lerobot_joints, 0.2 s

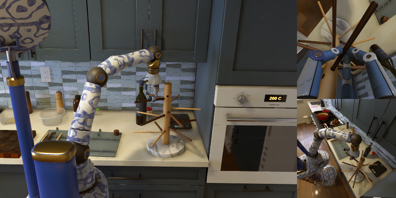R joints 16 25 -40 64 21 94 -73, 442 -309 325, 9 2 -100, 93 37 9, 5, tips 0 -18 147, 7 4 146, -4 4 147. Torso joints 575. Base. Camera -969 -372 906, 92 5 -38, 6 -100 1
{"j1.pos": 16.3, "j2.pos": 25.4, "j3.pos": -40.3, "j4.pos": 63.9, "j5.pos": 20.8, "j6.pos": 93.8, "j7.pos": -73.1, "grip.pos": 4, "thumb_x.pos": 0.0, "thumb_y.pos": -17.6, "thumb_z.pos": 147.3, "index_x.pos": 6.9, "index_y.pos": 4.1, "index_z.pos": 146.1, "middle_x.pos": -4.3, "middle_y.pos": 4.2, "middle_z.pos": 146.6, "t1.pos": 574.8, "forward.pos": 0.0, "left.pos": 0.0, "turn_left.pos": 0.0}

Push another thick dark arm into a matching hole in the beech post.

{"j1.pos": 15.0, "j2.pos": 25.1, "j3.pos": -41.3, "j4.pos": 64.9, "j5.pos": 23.6, "j6.pos": 90.7, "j7.pos": -62.6, "grip.pos": 0, "thumb_x.pos": 0.0, "thumb_y.pos": -5.8, "thumb_z.pos": 142.2, "index_x.pos": -5.0, "index_y.pos": -3.2, "index_z.pos": 138.5, "middle_x.pos": 7.9, "middle_y.pos": -4.1, "middle_z.pos": 138.2, "t1.pos": 574.8, "forward.pos": 0.0, "left.pos": 0.0, "turn_left.pos": 0.0}
